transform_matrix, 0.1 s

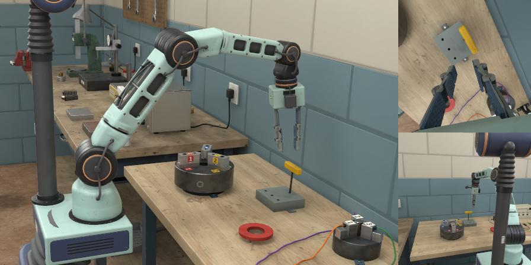R 621 18 210, 12 0 -99, 95 -28 11, 37. Base. Camera -259 -1382 690, 37 89 -27, 93 -38 3
matrix: 0.276 0.953 0.120 0.621 0.960 -0.279 0.005 0.018 0.038 0.114 -0.993 0.210; gripper: 0.037
base: 0.000 0.000 0.000

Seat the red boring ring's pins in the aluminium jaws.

matrix: 0.480 0.855 0.197 0.585 0.871 -0.492 0.014 -0.013 0.108 0.165 -0.980 0.186; gripper: 0.077
